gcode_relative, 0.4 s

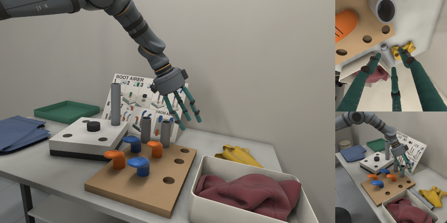R 654 -453 173, 19 -49 -85, 94 35 0, 61. Base. Camera -56 -584 430, 91 28 -30, 32 -94 8

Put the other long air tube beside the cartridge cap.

G91 G1 X-9.6 Y-83.6 Z3.5 A-12.6 B0.4 C1.0 S61.2
